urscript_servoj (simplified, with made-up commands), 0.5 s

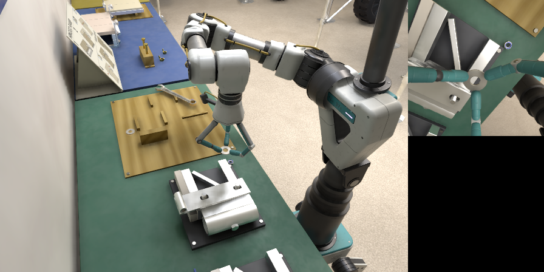R joints 115 35 -85 114 -74 97 75, 424 -53 115, 0 -1 -100, -100 -9 0, 26, tips 0 -18 167, 17 10 167, -18 10 168. Torso joints 210. Base. Camera 658 509 730, -21 -72 -66, -96 28 0
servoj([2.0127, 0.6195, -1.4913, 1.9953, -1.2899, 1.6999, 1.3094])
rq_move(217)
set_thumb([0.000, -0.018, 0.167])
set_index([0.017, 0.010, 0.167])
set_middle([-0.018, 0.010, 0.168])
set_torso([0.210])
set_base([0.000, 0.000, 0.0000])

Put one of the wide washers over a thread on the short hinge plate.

servoj([1.9723, 0.3832, -1.5466, 1.9076, -1.3488, 1.6028, 1.4157])
rq_move(238)
set_thumb([0.000, -0.015, 0.166])
set_index([0.013, 0.007, 0.166])
set_middle([-0.013, 0.006, 0.165])
set_base([0.000, 0.000, 0.0002])
